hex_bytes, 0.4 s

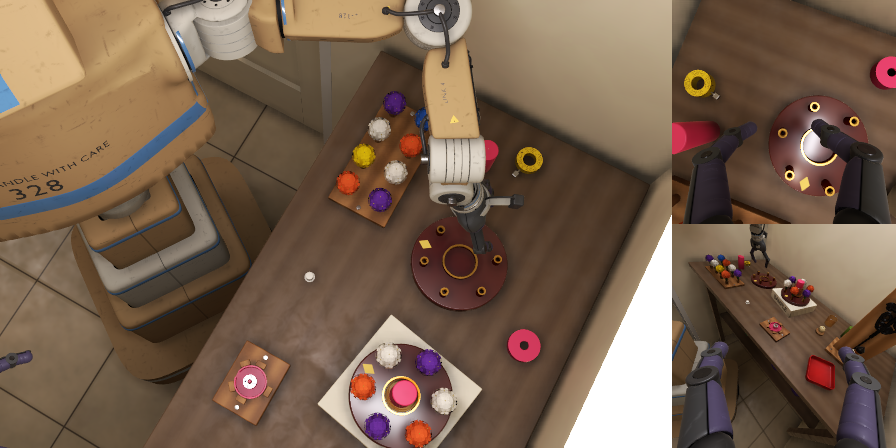R -437 1137 52, 87 48 13, 26 -23 -94, 126, tips 0 -74 146, 0 74 147. L 264 1335 374, 41 91 -5, -11 0 -99, 64, tips 0 40 146, 0 -40 146. Base. Camera 1422, 0 96 27, 100 0 0

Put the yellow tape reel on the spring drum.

803800804800800800000800800800800800800A2540392B90A7245677EF800800800800800800800800800
